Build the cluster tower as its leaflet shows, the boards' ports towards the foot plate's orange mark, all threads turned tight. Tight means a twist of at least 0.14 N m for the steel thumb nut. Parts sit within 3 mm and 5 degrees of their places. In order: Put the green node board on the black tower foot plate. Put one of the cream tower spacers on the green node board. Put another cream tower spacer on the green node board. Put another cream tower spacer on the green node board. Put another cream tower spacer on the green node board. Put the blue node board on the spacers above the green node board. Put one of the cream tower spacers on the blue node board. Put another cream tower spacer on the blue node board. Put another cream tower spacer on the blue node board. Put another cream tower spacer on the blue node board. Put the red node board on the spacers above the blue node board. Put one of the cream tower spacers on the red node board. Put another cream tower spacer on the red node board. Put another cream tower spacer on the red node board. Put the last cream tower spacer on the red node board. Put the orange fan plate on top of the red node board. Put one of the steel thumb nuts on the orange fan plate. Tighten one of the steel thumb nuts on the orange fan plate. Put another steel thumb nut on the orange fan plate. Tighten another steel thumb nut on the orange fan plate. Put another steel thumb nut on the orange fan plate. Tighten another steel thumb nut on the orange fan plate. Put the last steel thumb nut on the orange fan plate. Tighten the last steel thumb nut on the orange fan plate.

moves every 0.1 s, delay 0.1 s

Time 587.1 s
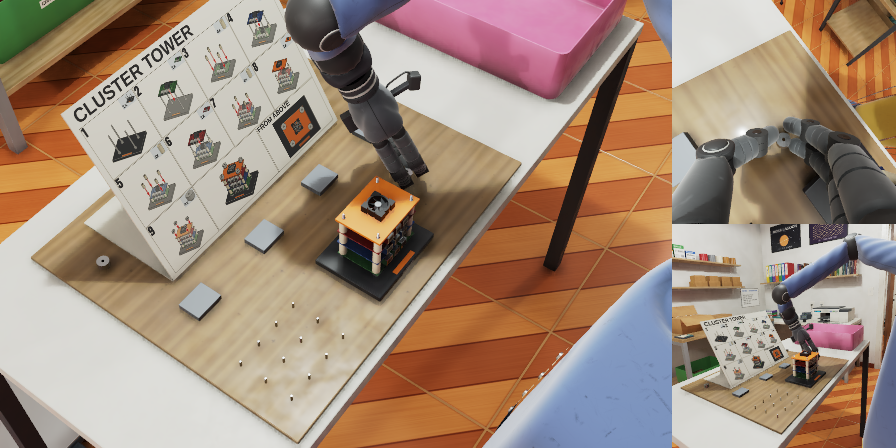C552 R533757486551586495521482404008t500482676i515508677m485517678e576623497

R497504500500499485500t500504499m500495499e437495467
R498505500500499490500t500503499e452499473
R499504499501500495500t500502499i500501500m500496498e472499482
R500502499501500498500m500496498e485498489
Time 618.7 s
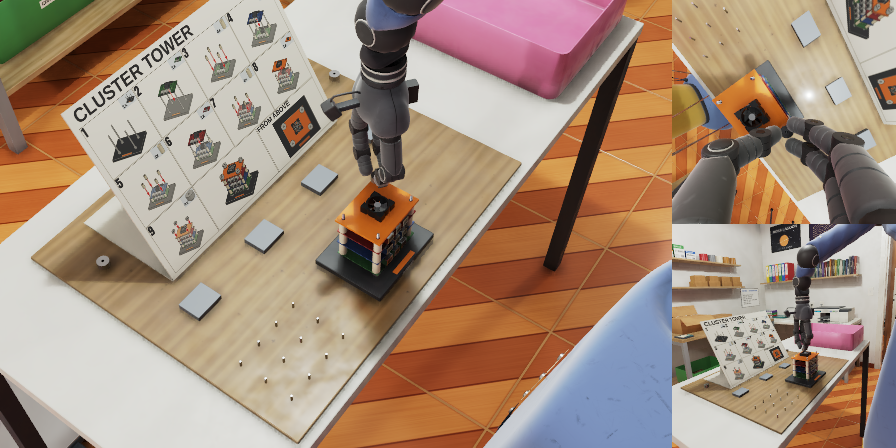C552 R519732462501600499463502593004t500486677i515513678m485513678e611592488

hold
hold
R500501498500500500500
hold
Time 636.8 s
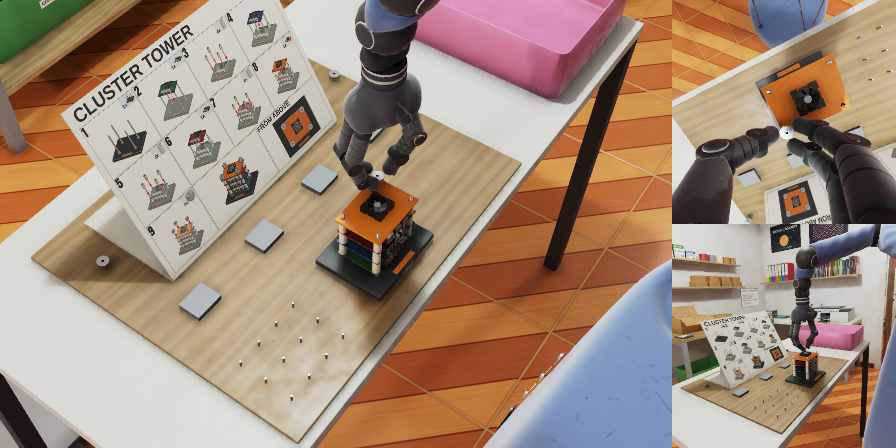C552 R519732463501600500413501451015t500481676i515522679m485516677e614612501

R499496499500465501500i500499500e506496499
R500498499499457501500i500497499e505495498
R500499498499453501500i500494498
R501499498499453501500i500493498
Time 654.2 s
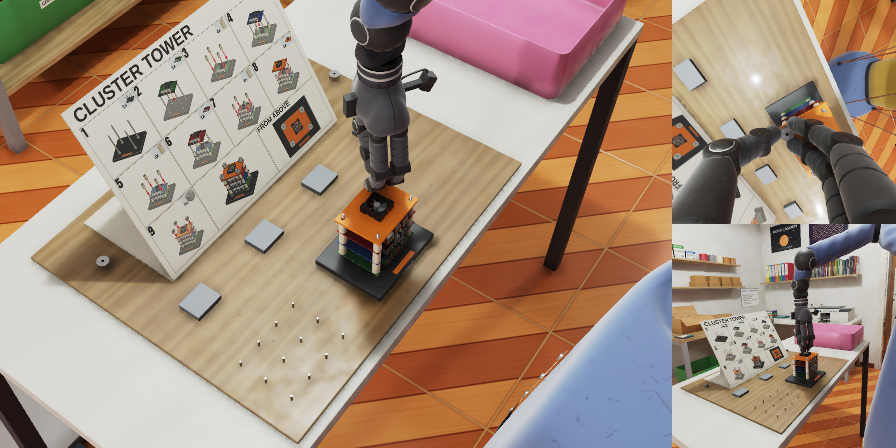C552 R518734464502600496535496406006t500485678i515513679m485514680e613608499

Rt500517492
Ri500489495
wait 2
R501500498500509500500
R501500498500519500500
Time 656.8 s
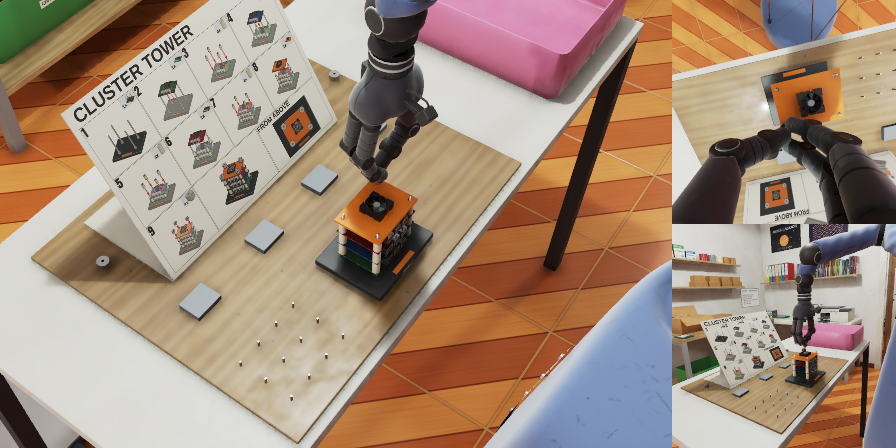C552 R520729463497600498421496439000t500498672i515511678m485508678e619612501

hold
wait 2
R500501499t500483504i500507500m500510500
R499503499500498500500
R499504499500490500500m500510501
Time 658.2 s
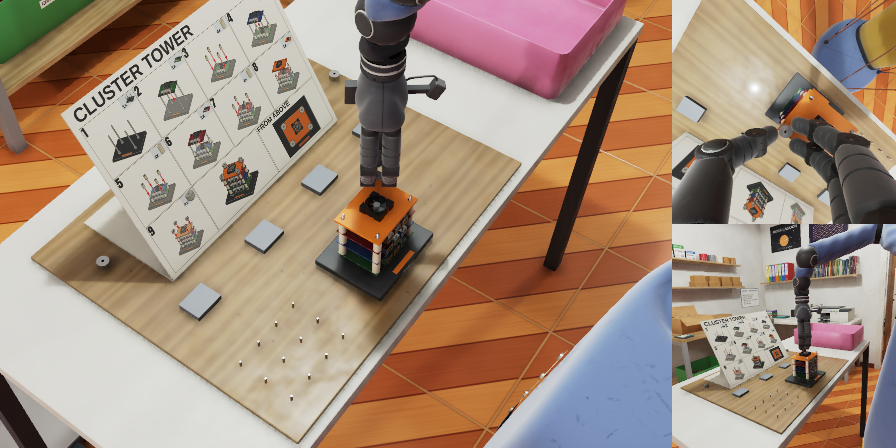C552 R518732464501600496513496401015t500481676i515518678m485518678e615608499

R499500498500477500500
R499503498501488500500
R500505498
R500505498500499500500
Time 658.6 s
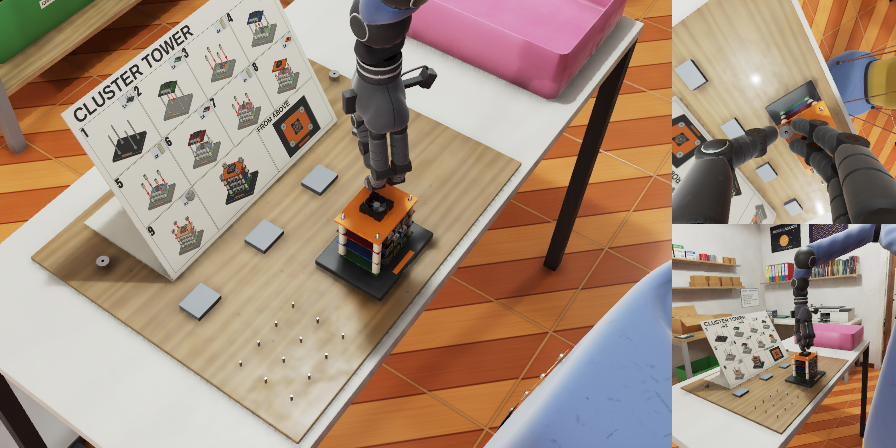C552 R518733463502600497534496406015t500481676i515518678m485518678e613608499

R500503499
hold
R500500498
Rm500502501
Rm500503501
Rt500507500i500494500m500499500
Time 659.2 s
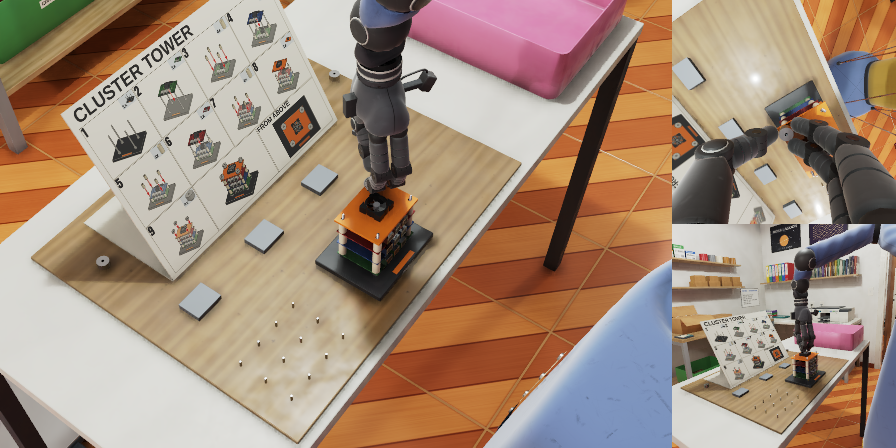C552 R518734463502600496535496406014t500481676i515518678m485516677e613609499

Rm500495500
Ri500494500m500495501
Rt500508500i500494500m500495501
Rt500510499i500493499m500495501
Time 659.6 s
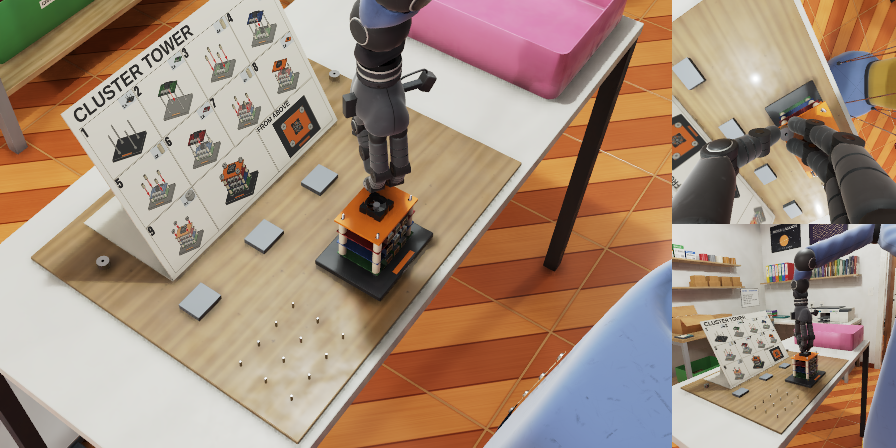C552 R518734463502600496535496406007t500484678i515514679m485514679e613609499

Rt500511498i500492499m500494500
Rt500514494i500490496m500491498
Rt500515493i500489496m500489496
Rt500514493m500490496
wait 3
R501500498500509500500
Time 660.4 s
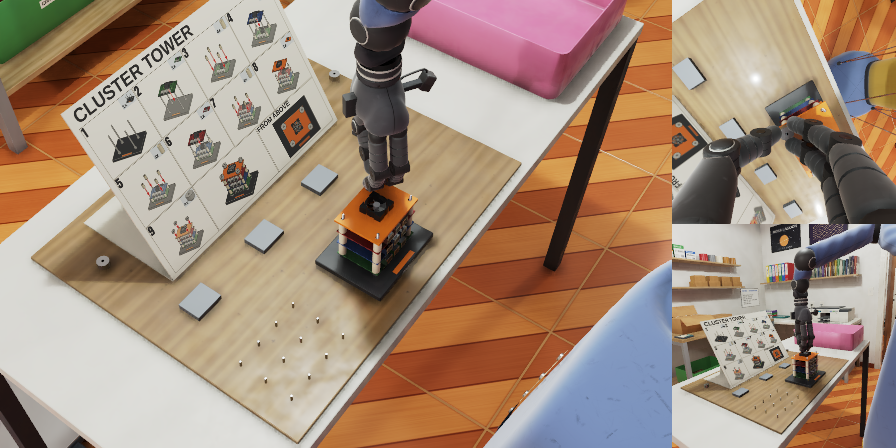C552 R518734463502600496535496406005t500485678i515513680m485513680e613609499

R501500499500519500500e505505503
R502501499500530500500
R502500499500539500500e508509506
R502500498500543500500t500504498i500494498m500498498
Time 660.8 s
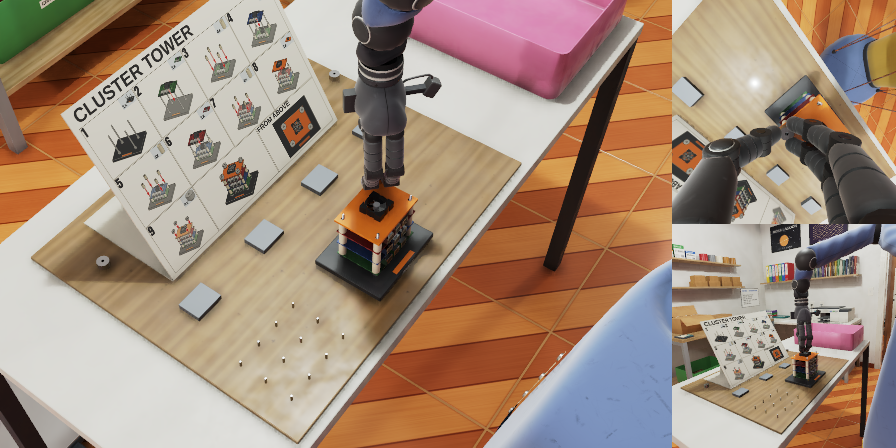C552 R518734464500600496503496400004t500485678i515511679m485513680e616611501

R501500498500544500500e507509505
R500500498500544500500i500498499m500495497
R500499498500542500500i500502500
R499499498500535500500i500505502m499493497e504506504
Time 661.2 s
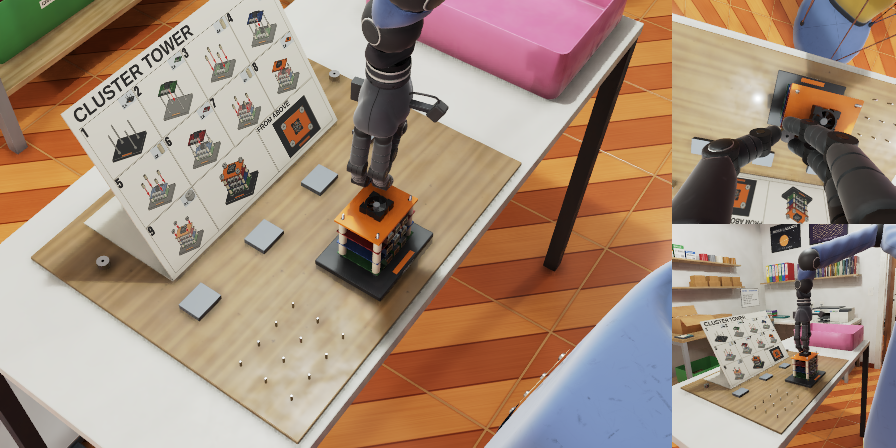C552 R520734463497600497443496418004t500485678i515506677m485517680e618614503

R499499499500525500500i500508503m498492496
R498499500500514500500
hold
Ri501500500m500495498
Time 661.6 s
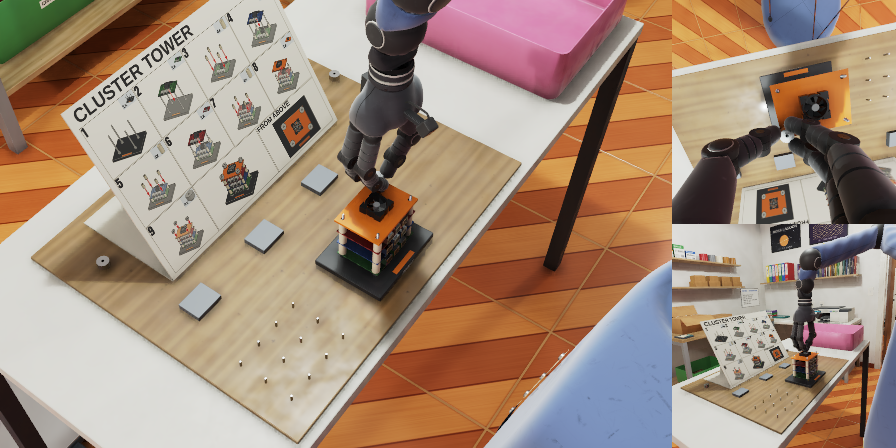C552 R520734463497600498421496439006t500485677i515511679m485516678e618615503

R499498499i500497499m500497498
Rt500503499m500498499
R499494499t500501500i500499500m500499500
R499489500t500499500i500502500m500500501
R498481502500499500500t500498500i500503500m500501500
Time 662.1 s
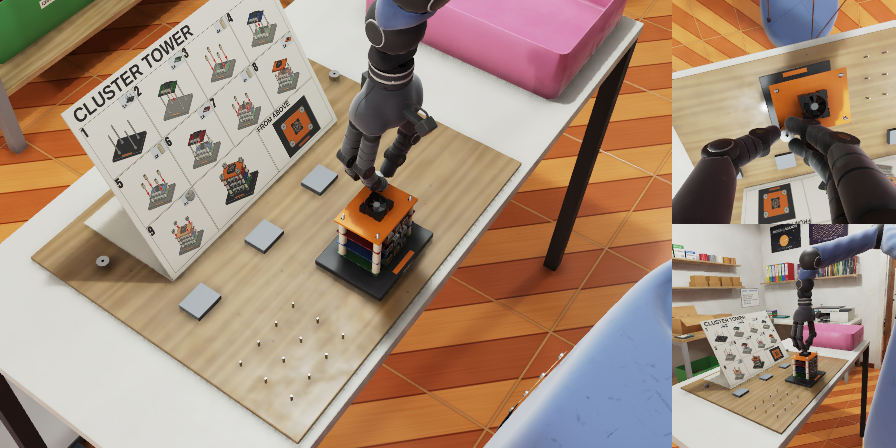C552 R519733463497600498421496439007t500484678i515510679m485517679e619614503

R498476505500496500500t500496500i500505500m500503500
R497480514500490500500t500491499i500513499m500509499e509490495
R495489525500483500500t500493499i500511499m500506499
R492501537500475500500m500503499
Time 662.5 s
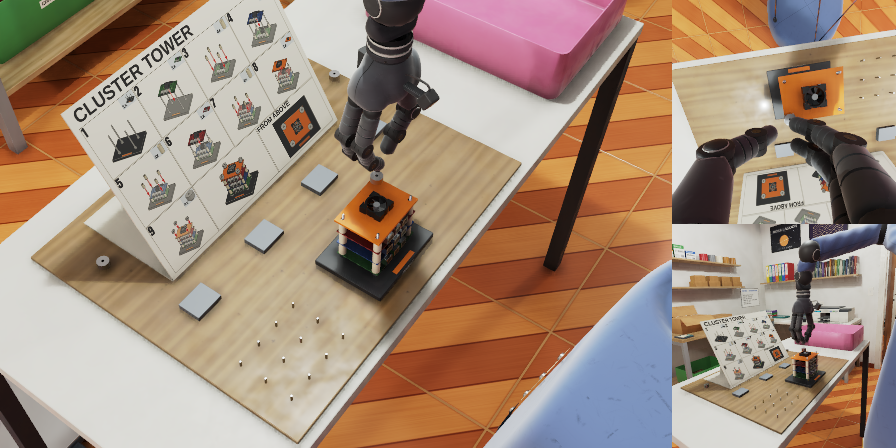C552 R518725470497600497430496428022t500477677i515520678m485523678e622610501

R490511546501469500500i500502500e496507503
R489516549501466500500e493507503
R489517550501465501500e490507503
R490517550501466501500
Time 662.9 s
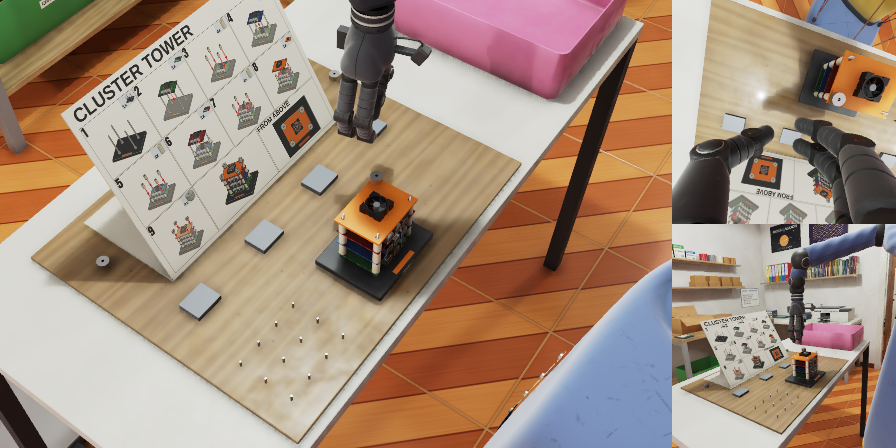C552 R514732491499600495472495404025t500476677i515523678m485523678e619613502

R490517550502466501500
R490518550502465501500e481506501
R489518550502465501500e477504500
R490517550502466500500e475505500
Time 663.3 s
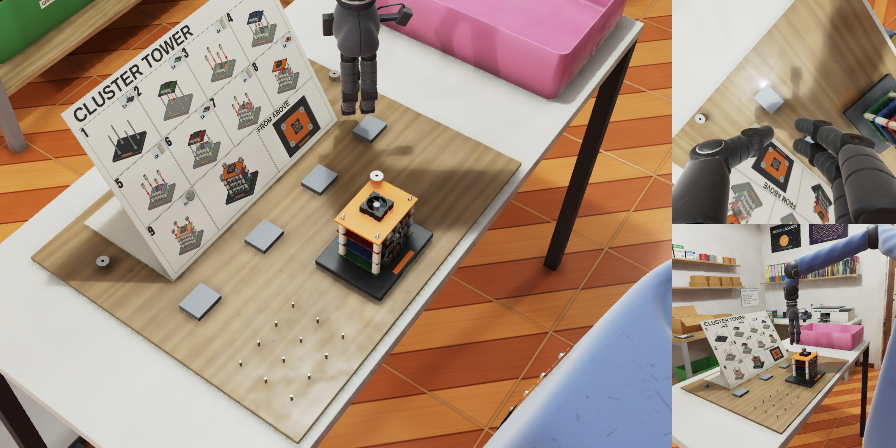C552 R510740513501600495523494403025t500476677i515522678m485523678e611615502

R490517550502466500500e472506499
R490518550502465501500e470507498
R490517549501466501500e470509499
R490514545502469501500e474519504
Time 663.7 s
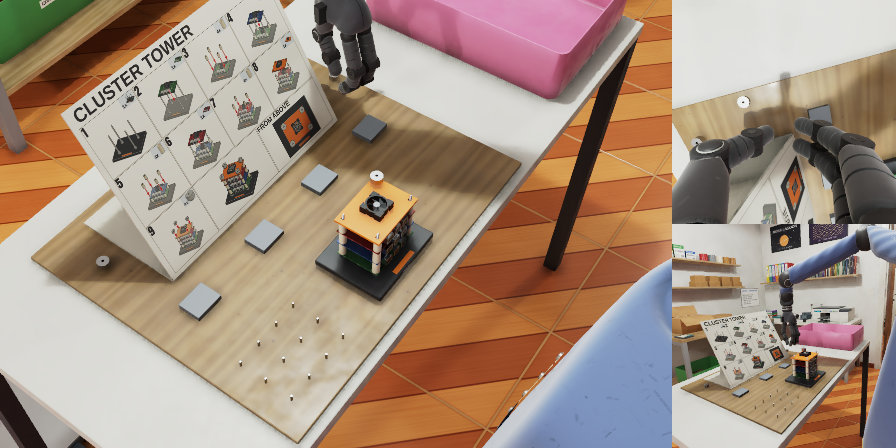C552 R506747535503600495568494427025t500476677i515522678m485523678e599617502

R491513539502473501500e481527508
R495510527502481500500e488525508
R497505515502489500500e492517506
R498501505501494500500
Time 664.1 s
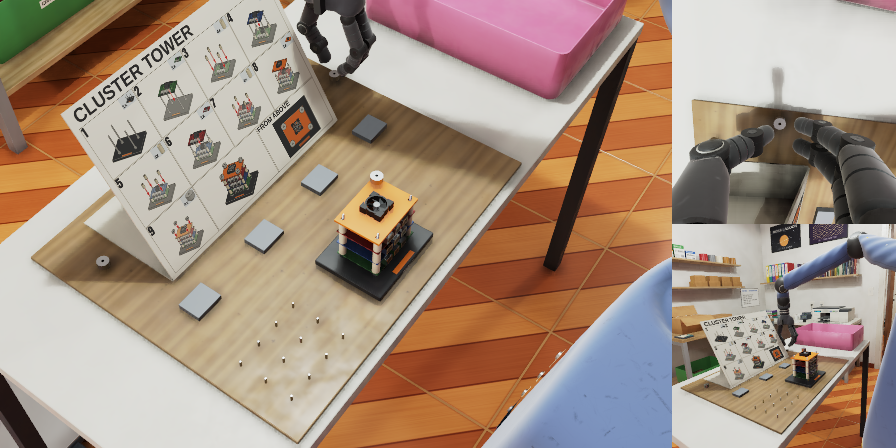C552 R503752548504600497586495450025t500476677i515522678m485523678e593625504

hold
hold
hold
hold
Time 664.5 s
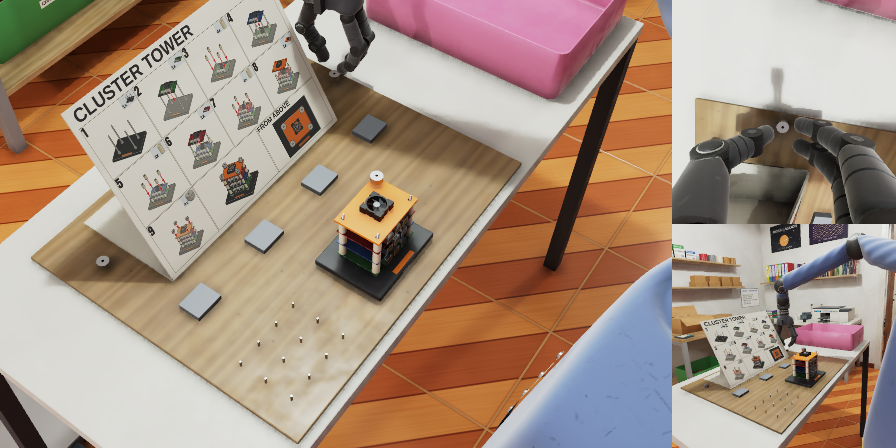C552 R503752548504600497587495451025t500476677i515522678m485523678e593625504

R499501499
R499504499e501513505
R499507498e502518507
R499511498e501520507
R499511499e499519506
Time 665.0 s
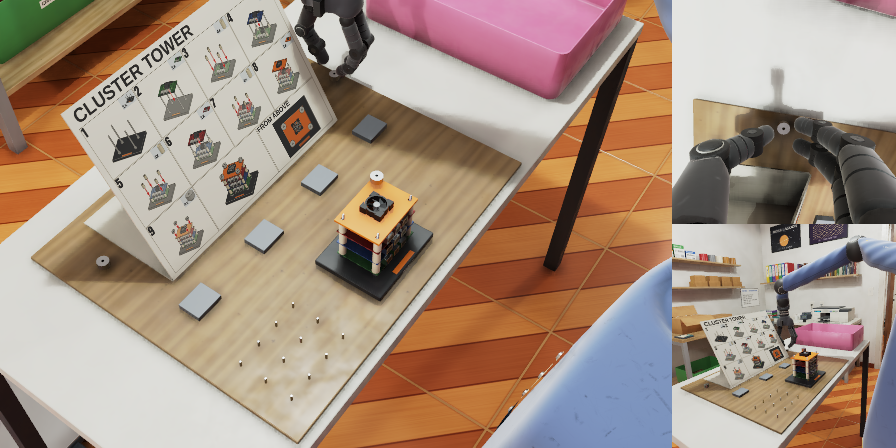C552 R503756548504600498587495451025t500476677i515522678m485523678e594630506

R499510499e500518506
R499507499e501517506
R499503498e501513504
R500501498e500511503
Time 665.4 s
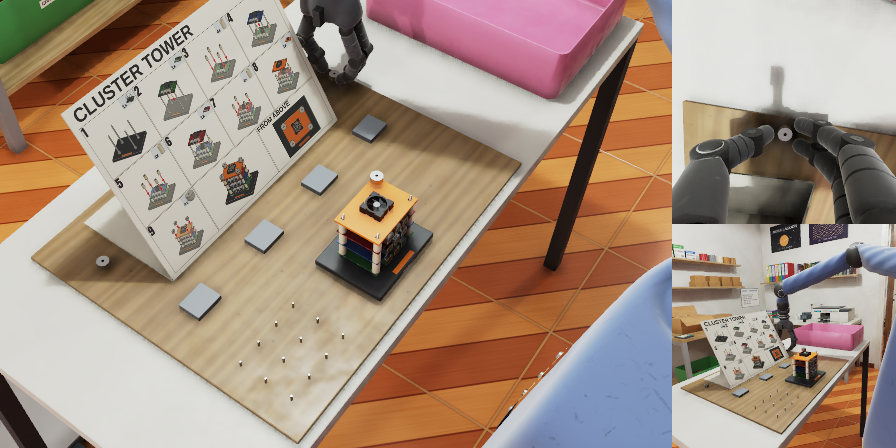C552 R503759548504600497587495451025t500476677i515522678m485523678e595636509

Re499506501
hold
R500499499
hold
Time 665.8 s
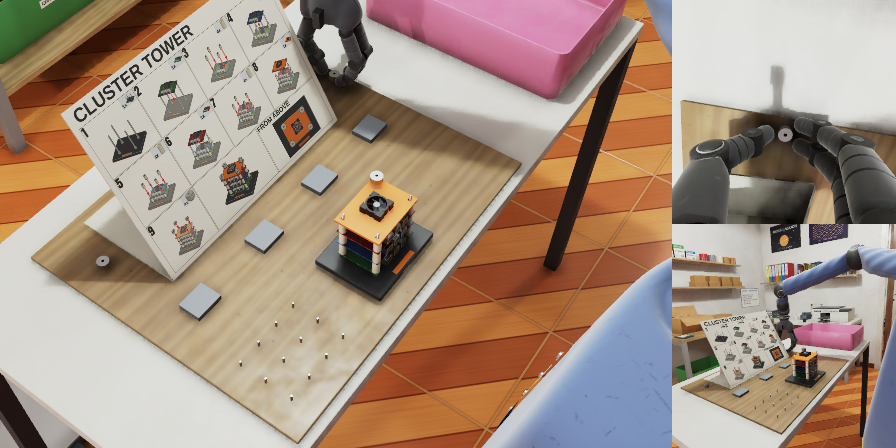C552 R503760548504600498587495451025t500476677i515522678m485523678e595637509

hold
Rt500505500i500496500m500497500
Rm500496500
Rt500505500i500495500
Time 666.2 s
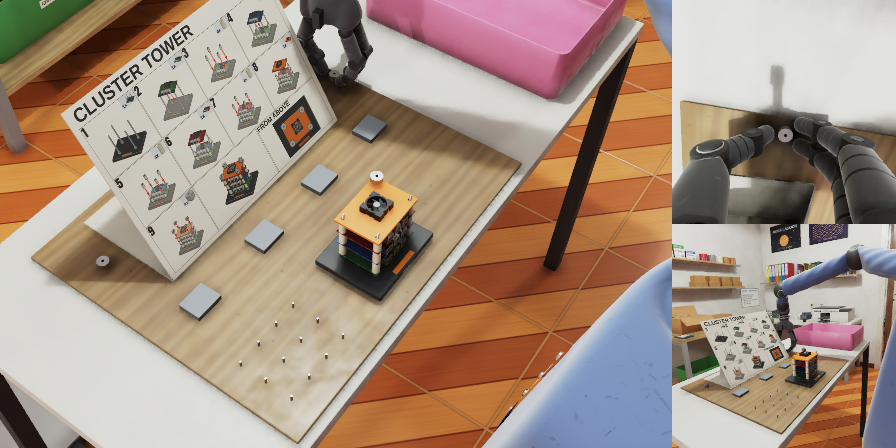C552 R503760548504600498587495451021t500478677i515521678m485522678e595637509

Rt500505500i500495500m500496500
Rt500505500i500495500m500496500
Rt500505500i500495500m500496500
Rt500505500i500495500m500496500
